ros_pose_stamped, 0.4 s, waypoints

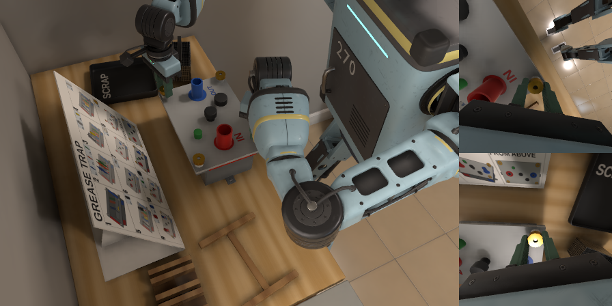R 508 -217 986, 0 0 -100, 42 -91 0, 27. L 301 2 986, 0 0 -100, -81 58 0, 29. Base. Camera 559 524 1705, -19 -55 -81, -96 26 5
right_pose: {position: {x: 0.5083, y: -0.2172, z: 0.9855}, orientation: {x: 0.976, y: 0.217, z: -0.001, w: 0.001}}
right_gripper: {position: 0.0270}
left_pose: {position: {x: 0.3014, y: 0.0017, z: 0.9857}, orientation: {x: 0.456, y: -0.890, z: -0.001, w: 0.001}}
left_gripper: {position: 0.0287}
base: {forward: 0.0000, left: 0.0000, turn_left: 0.000}

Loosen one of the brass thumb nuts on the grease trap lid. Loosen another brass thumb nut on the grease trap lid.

right_pose: {position: {x: 0.5079, y: -0.2160, z: 0.9855}, orientation: {x: 0.994, y: 0.112, z: -0.005, w: -0.002}}
right_gripper: {position: 0.0370}
left_pose: {position: {x: 0.3010, y: 0.0009, z: 0.9856}, orientation: {x: 0.358, y: -0.934, z: -0.001, w: 0.001}}
left_gripper: {position: 0.0437}
base: {forward: -0.0001, left: -0.0002, turn_left: 0.000}
